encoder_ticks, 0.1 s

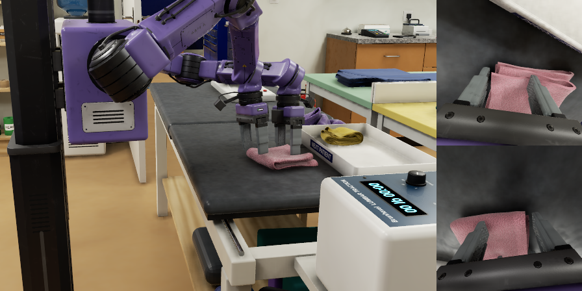R joints 127 -10 45 93 -34 -63 79, 446 32 37, 9 -14 -99, -19 97 -15, 73. L joints 71 24 104 80 -68 -104 -83, 550 48 20, -3 -18 -98, 19 -97 17, 63. Torso joints 598. Base. Camera -19 -1263 439, 26 93 -28, 96 -26 1
3492,1937,2561,3105,1661,1329,2949,73,2861,2317,3235,2955,1276,863,1102,63,598,0,0,2048

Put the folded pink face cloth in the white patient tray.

3470,1921,2544,3098,1640,1351,2953,73,2852,2314,3244,2954,1265,887,1087,52,597,0,0,2048
